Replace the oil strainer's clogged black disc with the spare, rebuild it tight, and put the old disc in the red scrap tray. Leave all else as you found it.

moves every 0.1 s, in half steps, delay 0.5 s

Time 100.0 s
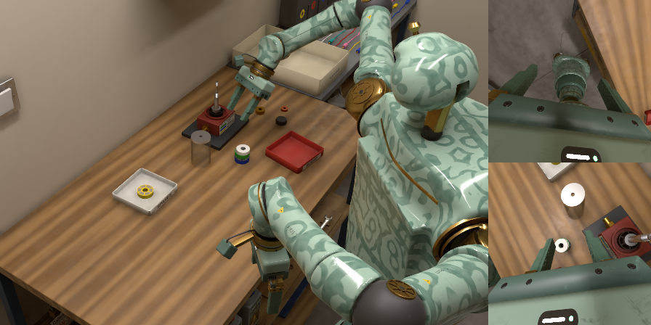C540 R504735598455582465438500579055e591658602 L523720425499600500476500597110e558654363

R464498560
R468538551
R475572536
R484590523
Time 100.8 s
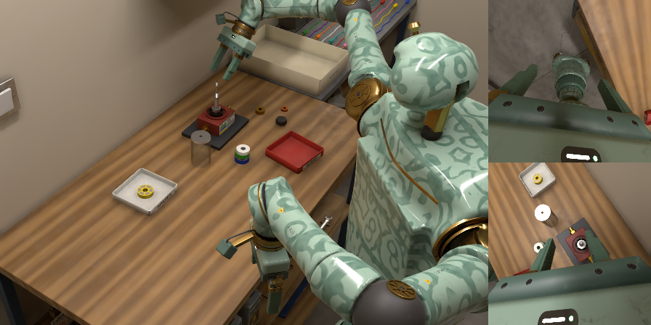C540 R490728619455582464438501578055e576666604 L523720425499600500476500597110e558654363

R503554499
R503528499
hold
hold
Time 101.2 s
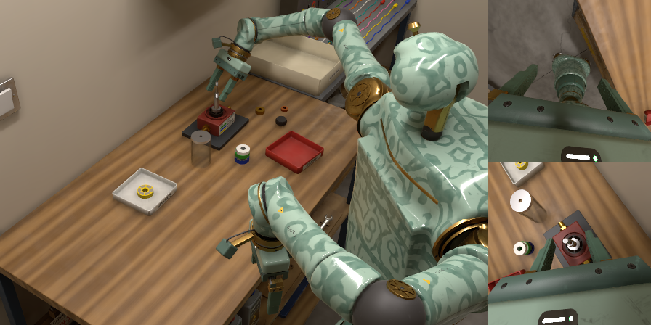C540 R489749621455582464438500578055e569676605 L523720425499600500476500597110e558654363

R500498500
R500498500500500500460
R500500500500500500460
R500500500500500500470
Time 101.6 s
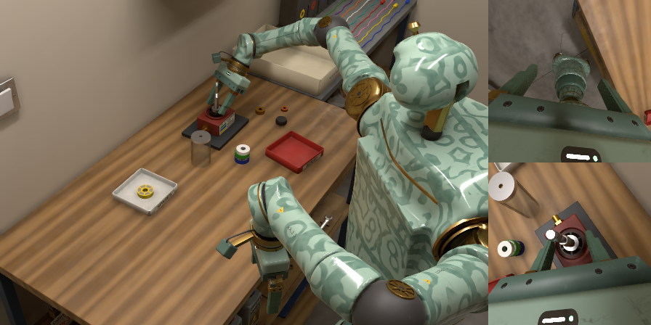C540 R489757621455582464438500579055e567679605 L523720425499600500476500597110e558654363

hold
hold
hold
hold
hold
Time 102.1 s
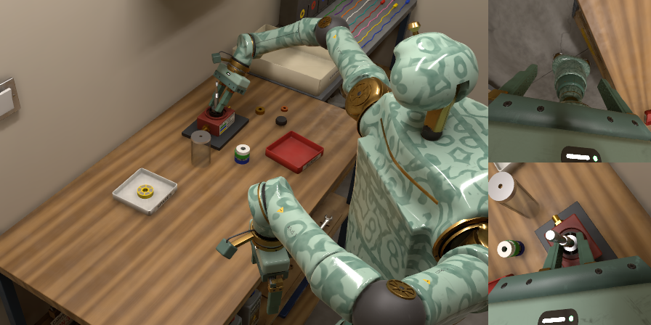C540 R489757621455582464438500579025e567679605 L523720425499600500476500597110e558654363

hold
R502468501
R502434501
R503414499
R503410499
R502410501e522474500
R503418499
R517444497499496502500
R533474494500492500500
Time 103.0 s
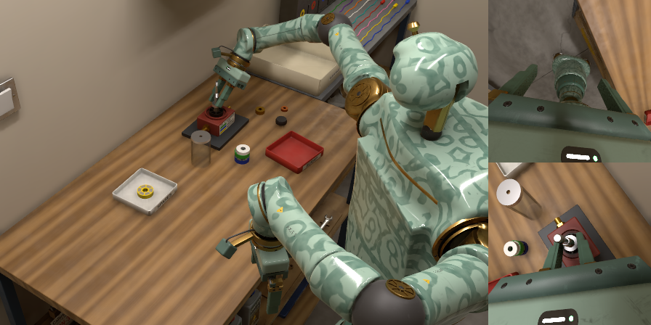C540 R489748621455582465438500579025e570674605 L523720425499600500476500597110e558654363

R554508491500488500500
R570534489500484500500
R574552490498484499500
R571560488498484499500
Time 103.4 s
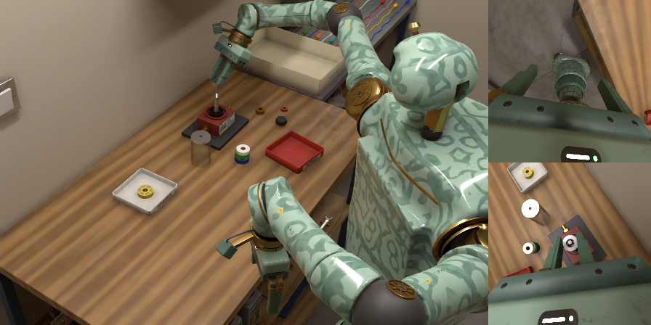C540 R490729621455582464437500578025e576668605 L523720425499600500476500597110e558654363

R566566489500484500500
R562570491500482500500
R557574490500482500500
R552580491501484498500
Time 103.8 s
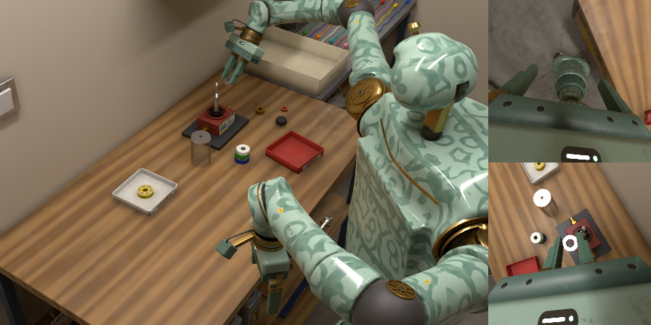C540 R502733619458582461431499572025e584665604 L523720425499600500476500597110e558654363

R542584492501484498500
R532584495500484500500
R521578497500486500500
R513568499503488499500
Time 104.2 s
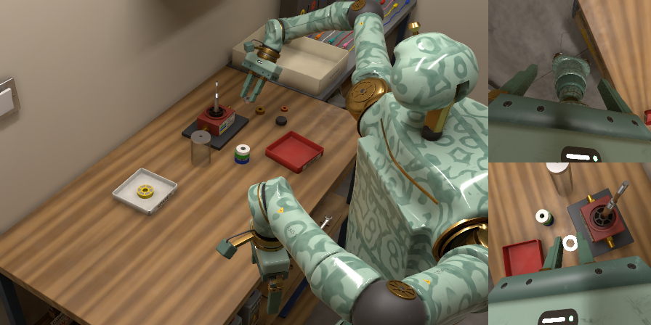C540 R517748617464581455422500563025e587668605 L523720425499600500476500597110e558654363

R506546499
R501524498
R503510499
hold
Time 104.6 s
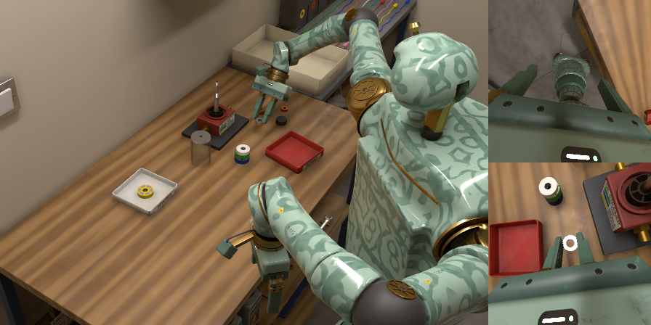C540 R525767615469581450415500553025e582677606 L523720425499600500476500597110e558654363

hold
R503502499501498498517
R503500499
R500496500500500500500
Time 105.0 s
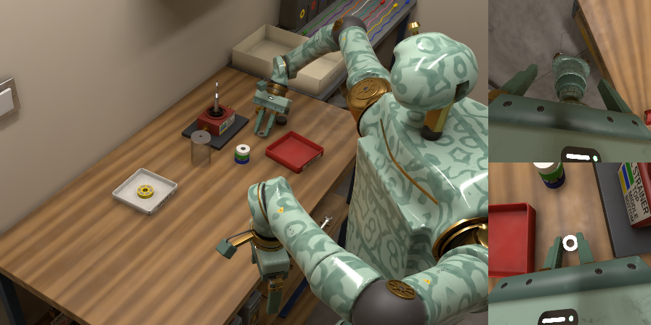C540 R526775615471582450413499550025e578680606 L523720424499600500476500597110e558654363

hold
hold
hold
R500500500
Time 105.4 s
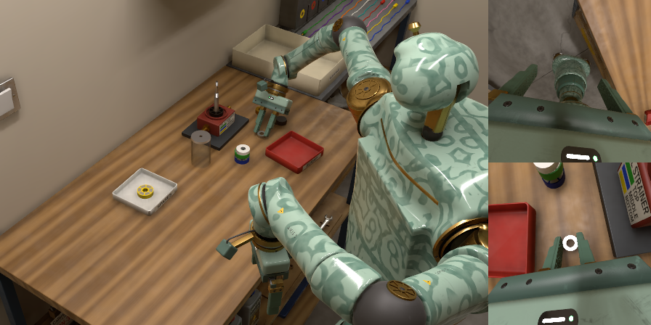C540 R526775615472582450413500549042e579680606 L523720425499600500476500597110e558654363

hold
hold
R500488500500500500515
R500472500
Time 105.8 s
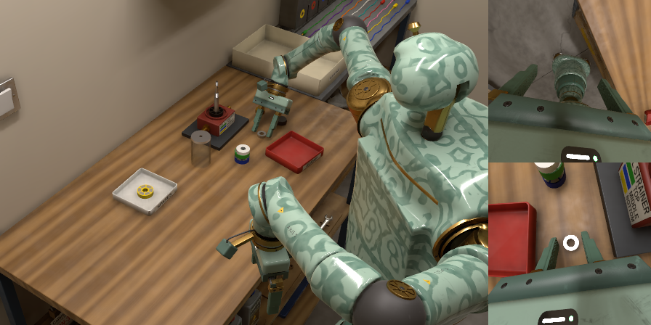C540 R526775615472582450413500549042e579680606 L523720425499600500476500597110e558654363

R492446502500506500500
R481424504500510500500
R473412504498510499500e531464494
R466408504498512499500e522470496
R461410505499512502500
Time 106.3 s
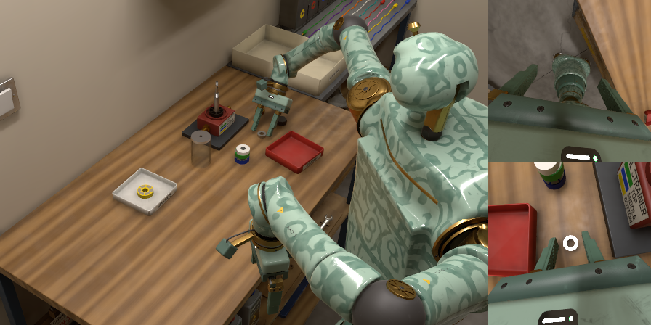C540 R526772615472582450413500549057e580678606 L523720425499600500476500597110e558654363

R459412506499512502500
R455412506500512500500
R451414508500512500500
R446418509497512501500
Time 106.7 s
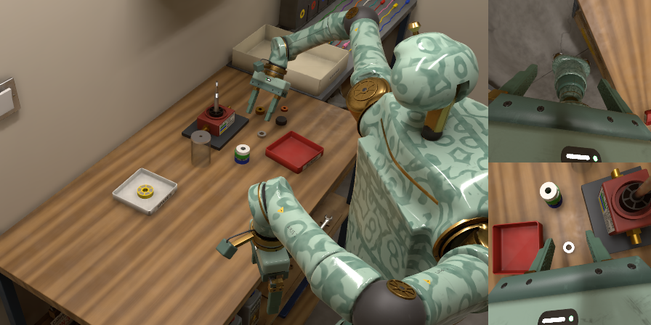C540 R519751616467582453418500557057e586670605 L523720425499600500476500597110e558654363

R441428509497510501500
R437450511500510500500
R436478510500510500500
R444522508499510502500
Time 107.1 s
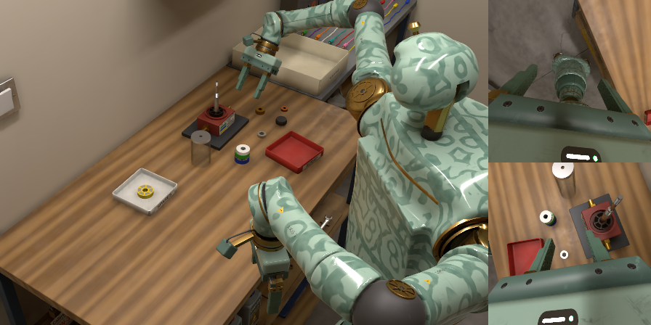C540 R510734618464582456423500563057e586664604 L523720425499600500476500597110e558654363

R457564507501510503500
R472586505502512501500
R483594503500512500500
R491598499500512500500
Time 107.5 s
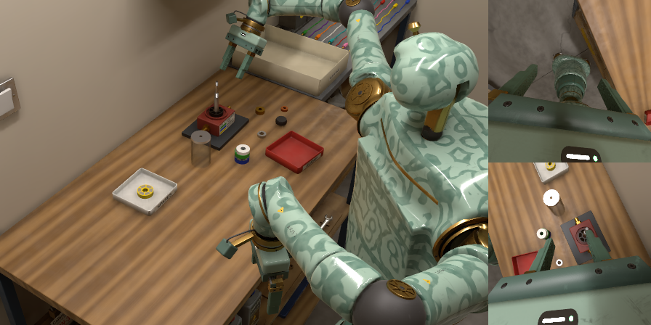C540 R495724620460582459428501570057e577665604 L523720424499600500476500597110e558654363

R496594499502512501500
R500576500
R502554501
R502528501
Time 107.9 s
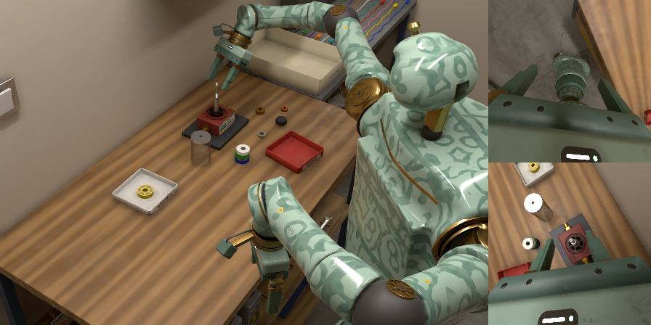C540 R489740621457582461434501575057e571674605 L523720425499600500476500597110e558654363

hold
hold
hold
R502500501
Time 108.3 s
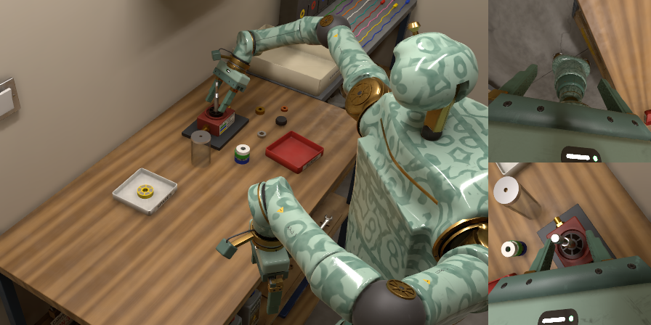C540 R489757621455582464438500578057e567680605 L523720425499600500476500597110e558654363

R502504501
R500506500
R500508500
R500498500
hold
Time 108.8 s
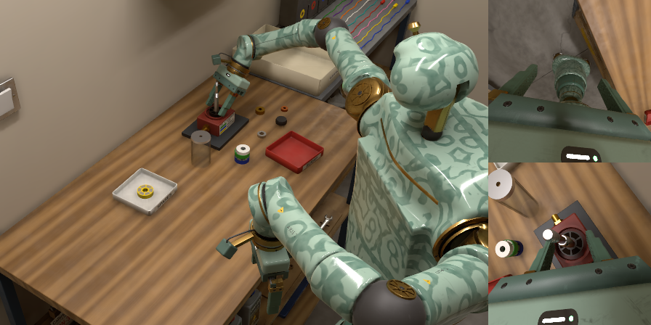C540 R489758621455582464438500578057e567680605 L523720425499600500476500597110e558654363

hold
hold
hold
hold
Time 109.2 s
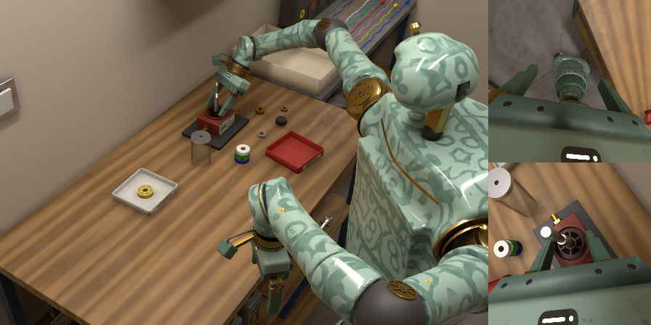C540 R489759621455582465438500578057e566681605 L523720424499600500476500597110e558654363

R501500498500500500472
hold
hold
R502500501
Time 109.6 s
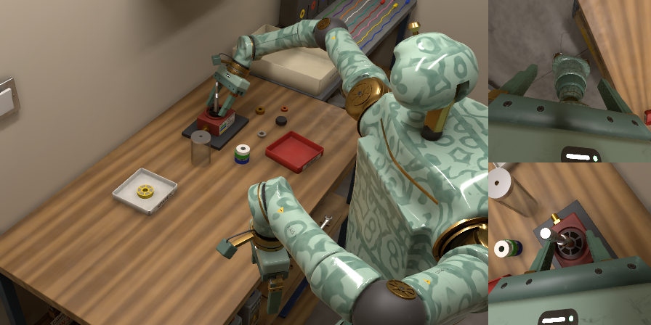C540 R489759621455582464438500578057e566681605 L523720425499600500476500597110e558654363

hold
hold
R500474500
R500446500
R503430499
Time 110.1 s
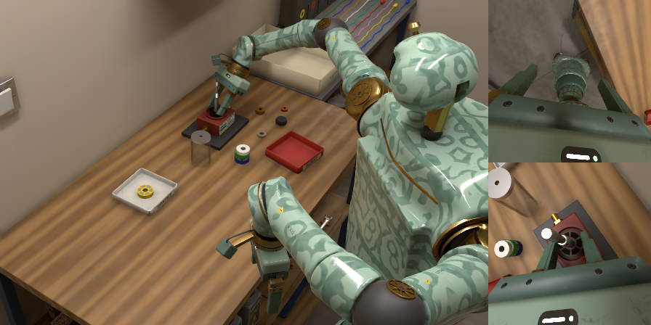C540 R489759621455582464438500578040e566680605 L523720425499600500476500597110e558654363

R503424499
R502422501
R502424501
R501428498
R502436497
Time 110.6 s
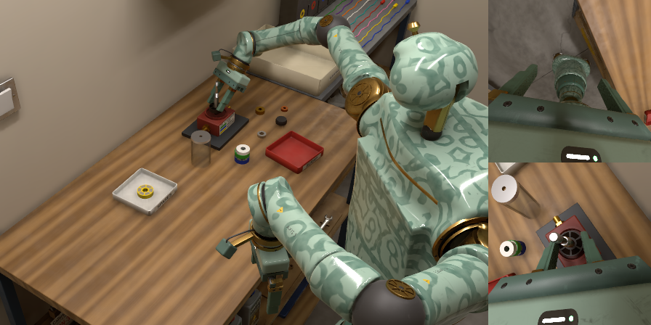C540 R489749621455582465438500578040e570676605 L523720425499600500476500597110e558654363

R509456480
R517480456
R527508431
R535528413
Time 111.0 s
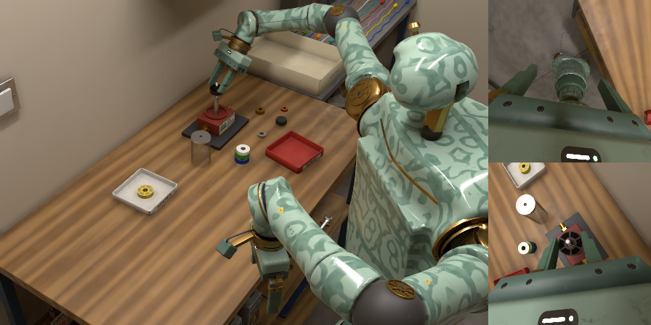C540 R489735621455582465438500578040e573669605 L523720425499600500476500597110e558654363

R537540406
R537546409
R536550411
R536552411
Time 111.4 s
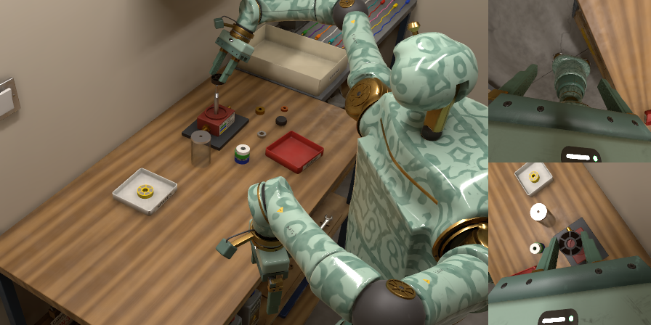C540 R492728612455582465438499578040e580663604 L523720425499600500476500597110e558654363

R535556413
R534558414
R533562419
R531566422500502500500
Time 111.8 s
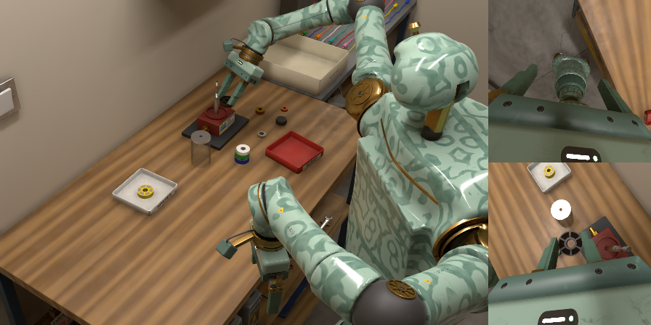C540 R499737595455582465438499579040e587658602 L523720425499600500476500597110e558654363

R529566428
R526568433
R520570446
R516572462
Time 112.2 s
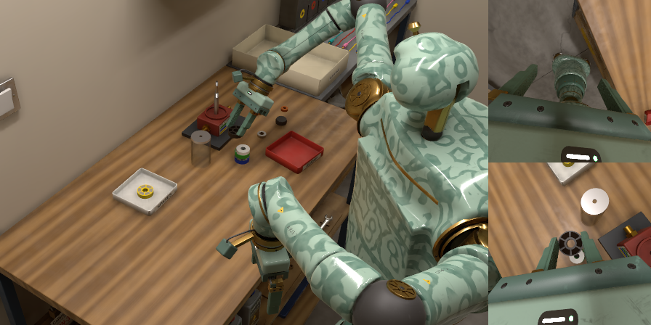C540 R506750575455582464438500578040e584657602 L523720425499600500476500597110e558654363

R511554481
R505530496
R502512501
hold
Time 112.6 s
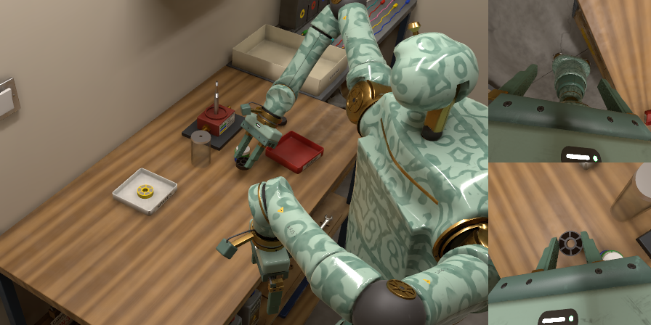C540 R512765560454582465438500579040e566660601 L523720424499600500476500597110e558654363

hold
hold
R503502502499500497517
R503500502
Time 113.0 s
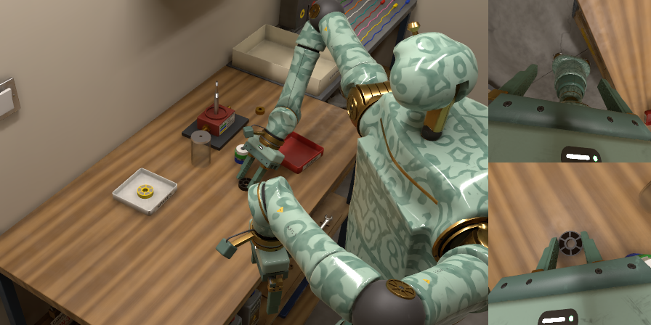C540 R514774556454581464438499579040e561666601 L523720425499600500476500597110e558654363

R501498503
hold
hold
R500498500
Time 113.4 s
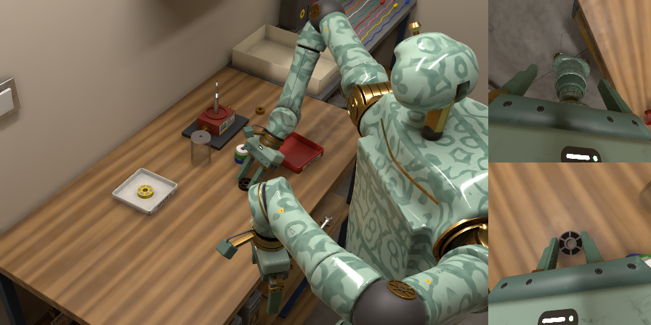C540 R514774556455582464438500579049e561666601 L523720424499600500476500597110e558654363

hold
hold
R503486499502500501510
R498472499
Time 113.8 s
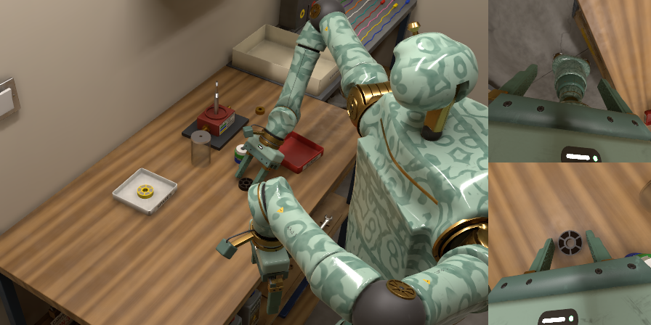C540 R514774556455582464438500579057e561666601 L523720424499600500476500597110e558654363

R477462494
R451460491
R427466487
R407474483
R402482480
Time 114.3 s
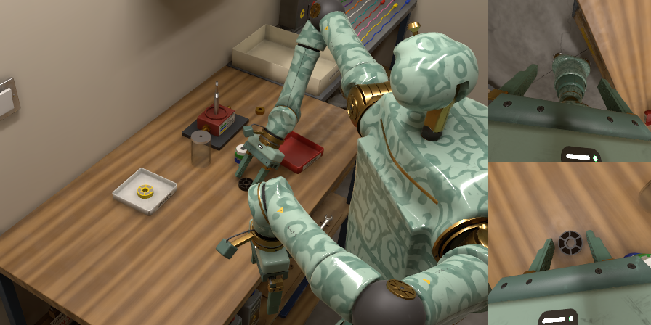C540 R514771556455582465438500579067e561662600 L523720425499600500476500597110e558654363

R401486479
R400488481
R398492479
R398494479499502502500
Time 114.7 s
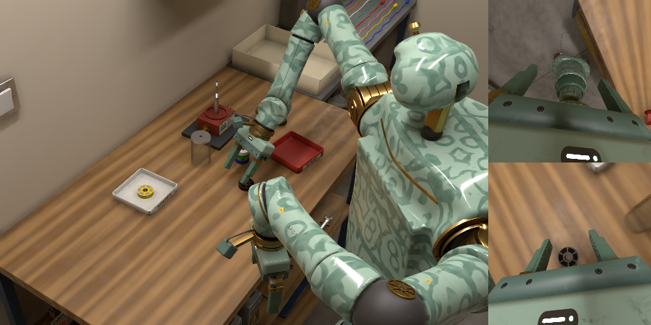C540 R501765554455582465438500579067e553658596 L523720425499600500476500597110e558654363

R399496482
R399500485
R404504486
R420508487
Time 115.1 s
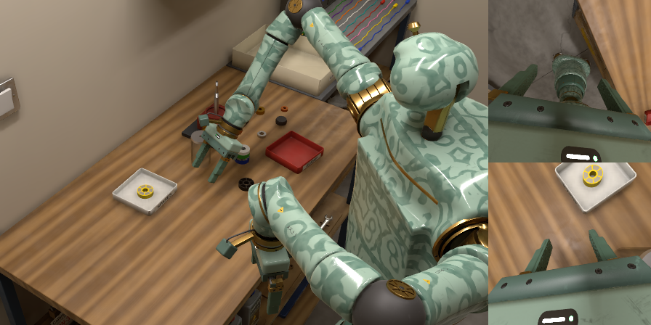C540 R479762549455582465438500578067e540659588 L523720425499600500476500597110e558654363

R441510491
R468506498
hold
hold
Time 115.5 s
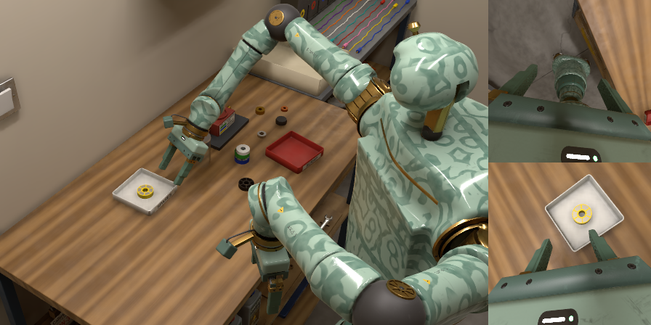C540 R457763544455582464438501578067e528667580 L523720425499600500476500597110e558654363

hold
hold
hold
R497520501500500500490
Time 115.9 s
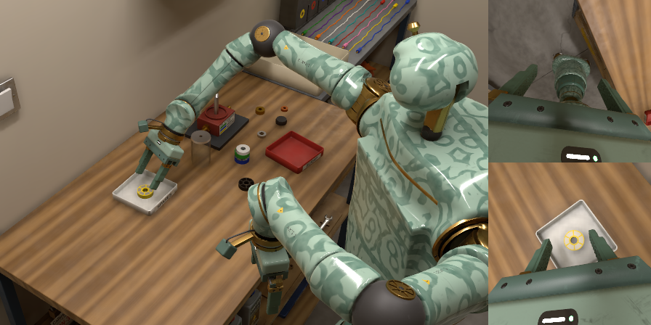C540 R446765542455582464438501578067e523671576 L522720425499600500476500597110e558654363

R494538498
R494536498e483520482
R497526498e479502471
R498520496e477492463
R498512499e482498473
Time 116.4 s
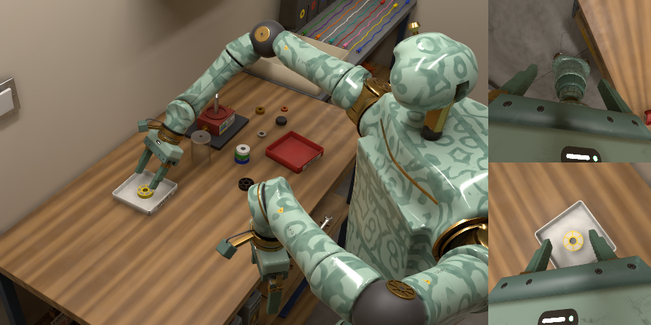C540 R446766542455582464438500579058e523673576 L523720424499600500476500597110e558654363

hold
hold
hold
R500498500500500500472
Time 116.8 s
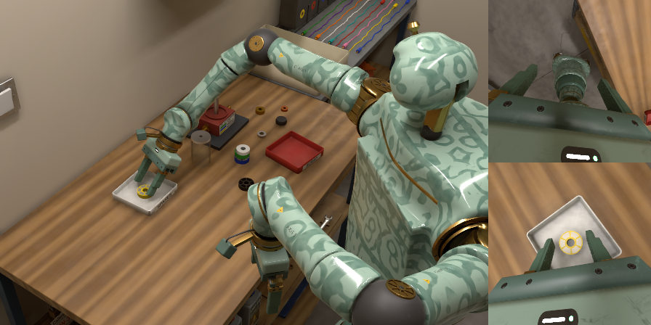C540 R445773541455582464438500578057e518675570 L523720425499600500476500597110e558654363

hold
hold
hold
hold
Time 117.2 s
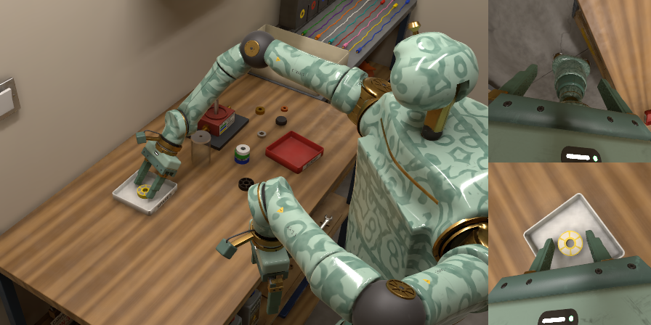C540 R444774542455582464438500579057e518675569 L523720425499600500476500597110e558654363

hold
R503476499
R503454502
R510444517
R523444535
